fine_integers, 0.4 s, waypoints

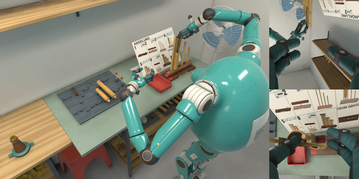R 485 -228 323, 61 19 -77, -5 -96 -27, 43, tips 0 -31 145, 12 29 147, -12 30 147. L 372 209 295, 37 -93 -1, 93 37 0, 48, tips 0 33 145, 12 -32 147, -12 -32 146. Base. Camera -299 833 961, 59 -47 -66, -64 -77 -2
48496,-22752,32325,-27404,1939,-9148,4346,0,-3085,14514,1151,2933,14674,-1152,3008,14653,37232,20946,29474,9293,13758,-9213,4766,0,3302,14540,1152,-3160,14672,-1151,-3187,14641,0,0,0

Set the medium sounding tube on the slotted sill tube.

48235,-22807,33643,-27406,1941,-9147,4216,0,-2987,14514,1151,2904,14594,-1152,2974,14646,37229,20950,29476,9293,13757,-9213,4820,0,3296,14540,1151,-3229,14669,-1151,-3255,14640,8,13,-1
